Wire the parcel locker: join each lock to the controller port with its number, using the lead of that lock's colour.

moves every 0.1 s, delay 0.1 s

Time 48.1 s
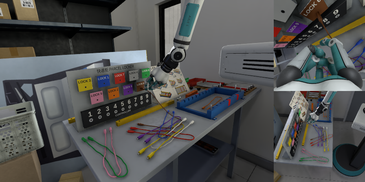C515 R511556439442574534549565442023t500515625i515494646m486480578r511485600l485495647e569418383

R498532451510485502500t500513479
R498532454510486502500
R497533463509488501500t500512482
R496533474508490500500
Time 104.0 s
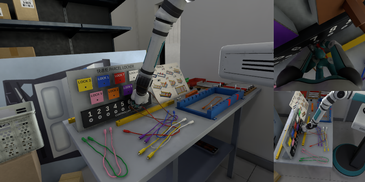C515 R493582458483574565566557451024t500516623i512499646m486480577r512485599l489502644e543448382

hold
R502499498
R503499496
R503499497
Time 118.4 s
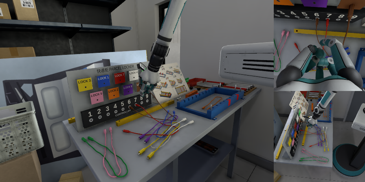C515 R503558433467590527592537488024t500516623i516495647m486480577r512485599l485495647e562416375

R504516477488473503500t500512481
R504516477489473506500t500512479
R504517476490474508500t500512480
R503518476490475510500t500511483
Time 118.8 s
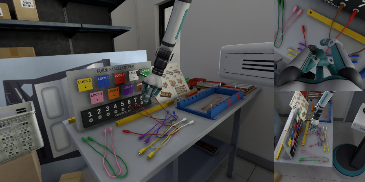C515 R505565422459591496589541519024t500516623i516495647m486480577r512485599l485495647e563421382

R503519474490476512500
R504519472490477514500
R503517471491478514500t500512482
R502516473492481514500t500512481
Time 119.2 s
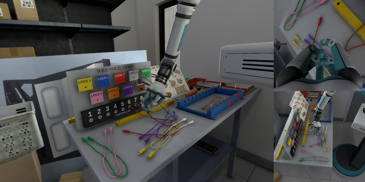C515 R506573410451580465569560541024t500516623i516495647m486480577r512485599l485495647e563433391

R500516477494486512500t500512479
R498519485496491509500t500512480
R497517492497494505500t500511483
hold
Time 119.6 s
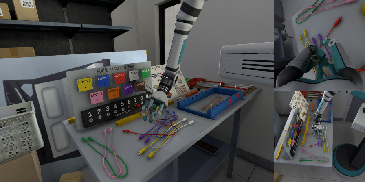C515 R506581400449567446547574548024t500516622i516495647m486480577r512485599l485495647e561446397

hold
Rt500512482
Rt500512481
R497503496t500512479
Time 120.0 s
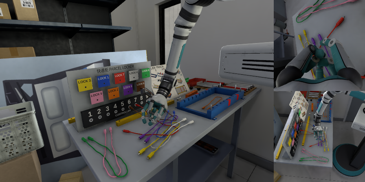C515 R505583399449566444545576548024t500516624i516495647m486480577r512485599l485495647e561450397

R489510489t500512480
R484516484500499501500t500511483
R483519483
R486519486
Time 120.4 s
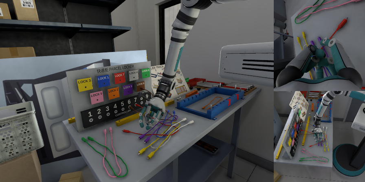C515 R501587395449565444544576548024t500516623i516495647m486480577r512485599l485495647e557453396

R492516492501500500500t500512482
R497511497t500512481
Rt500512479
R501502499t500512480
